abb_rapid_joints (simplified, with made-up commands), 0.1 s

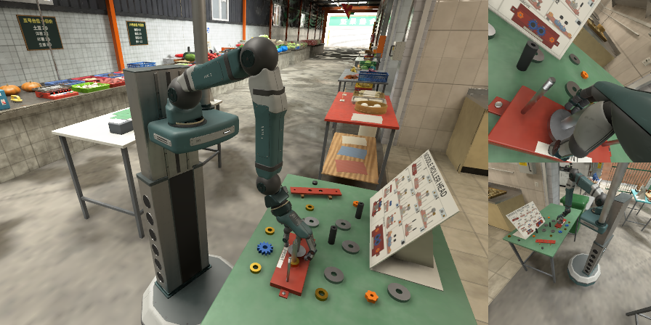R joints -4 61 117 -35 0, 536 47 35, 0 0 -100, 100 7 0, 61, tips 15 9 125, 24 85 126, 6 85 126. Torso joints 782. Base. Camera 855 -537 652, -62 65 -44, 72 69 1
MoveAbsJ [-3.8,61.1,116.9,-34.8,0.1], v10, fine, tool0;
g_MoveTo 61.1;
Set_thumb [15.0,8.7,124.7];
Set_index [24.1,84.7,125.5];
Set_middle [6.2,84.8,125.5];
Set_torso [781.8];
Set_base [0.0,0.0,0.0];

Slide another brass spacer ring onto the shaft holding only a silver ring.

MoveAbsJ [-4.5,57.8,119.1,-33.8,0.2], v150, fine, tool0;
g_MoveTo 54.5;
Set_thumb [15.0,13.7,124.7];
Set_index [24.1,78.7,125.5];
Set_middle [6.2,79.8,125.6];
